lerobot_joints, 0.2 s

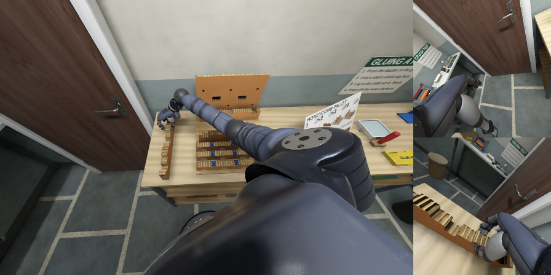R joints 41 21 -29 62 61 -69 -45, 631 -170 111, -4 3 -100, 57 82 0, 25, tips 15 28 124, 24 67 125, 7 67 125, -10 42 56, -22 41 51. L joints 41 108 -66 131 54 -33 49, 380 420 257, 0 0 -100, -100 0 0, 96, tips 15 12 123, 21 -106 124, 4 -106 125, -13 -107 122, -28 -104 102. Torso joints 874. Base. Head -38 55. Camera 107 -43 724, 45 -35 -82, -61 -79 0
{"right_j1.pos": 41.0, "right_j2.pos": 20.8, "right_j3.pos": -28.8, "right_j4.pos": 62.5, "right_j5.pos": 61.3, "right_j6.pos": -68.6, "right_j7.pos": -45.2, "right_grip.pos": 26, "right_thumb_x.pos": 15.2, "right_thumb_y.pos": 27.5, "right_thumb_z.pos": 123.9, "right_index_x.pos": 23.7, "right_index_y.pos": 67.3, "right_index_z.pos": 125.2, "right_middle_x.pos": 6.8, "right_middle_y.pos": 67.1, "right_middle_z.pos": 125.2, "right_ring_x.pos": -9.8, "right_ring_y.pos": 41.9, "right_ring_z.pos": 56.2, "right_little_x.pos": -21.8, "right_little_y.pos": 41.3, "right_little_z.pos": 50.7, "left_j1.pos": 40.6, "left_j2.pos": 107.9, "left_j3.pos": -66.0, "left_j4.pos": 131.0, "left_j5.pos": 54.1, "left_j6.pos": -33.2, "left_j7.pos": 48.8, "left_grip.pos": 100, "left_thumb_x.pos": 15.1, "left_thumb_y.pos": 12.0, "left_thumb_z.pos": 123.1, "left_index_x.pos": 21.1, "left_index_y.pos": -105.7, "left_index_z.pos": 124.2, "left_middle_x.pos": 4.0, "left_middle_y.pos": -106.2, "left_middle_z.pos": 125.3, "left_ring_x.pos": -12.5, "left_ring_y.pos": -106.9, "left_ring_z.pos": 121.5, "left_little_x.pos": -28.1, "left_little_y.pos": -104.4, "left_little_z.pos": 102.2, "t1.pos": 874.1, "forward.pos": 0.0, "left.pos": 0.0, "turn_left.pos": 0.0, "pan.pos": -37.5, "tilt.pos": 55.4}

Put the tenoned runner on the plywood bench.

{"right_j1.pos": 40.8, "right_j2.pos": 20.3, "right_j3.pos": -29.2, "right_j4.pos": 61.2, "right_j5.pos": 60.7, "right_j6.pos": -67.6, "right_j7.pos": -46.0, "right_grip.pos": 10, "right_thumb_x.pos": 16.9, "right_thumb_y.pos": 46.0, "right_thumb_z.pos": 118.2, "right_index_x.pos": 22.6, "right_index_y.pos": 58.6, "right_index_z.pos": 123.0, "right_middle_x.pos": 6.3, "right_middle_y.pos": 57.3, "right_middle_z.pos": 122.0, "right_ring_x.pos": -10.0, "right_ring_y.pos": 41.7, "right_ring_z.pos": 56.3, "right_little_x.pos": -21.4, "right_little_y.pos": 41.4, "right_little_z.pos": 50.7, "left_j1.pos": 40.6, "left_j2.pos": 107.8, "left_j3.pos": -66.0, "left_j4.pos": 131.0, "left_j5.pos": 54.1, "left_j6.pos": -33.3, "left_j7.pos": 48.8, "left_grip.pos": 100, "left_thumb_x.pos": 15.1, "left_thumb_y.pos": 12.0, "left_thumb_z.pos": 123.1, "left_index_x.pos": 21.1, "left_index_y.pos": -105.6, "left_index_z.pos": 124.2, "left_middle_x.pos": 4.0, "left_middle_y.pos": -106.2, "left_middle_z.pos": 125.3, "left_ring_x.pos": -12.6, "left_ring_y.pos": -106.9, "left_ring_z.pos": 121.5, "left_little_x.pos": -28.1, "left_little_y.pos": -104.4, "left_little_z.pos": 102.2, "t1.pos": 874.1, "forward.pos": 0.0, "left.pos": 0.0, "turn_left.pos": 0.0, "pan.pos": -37.5, "tilt.pos": 55.4}
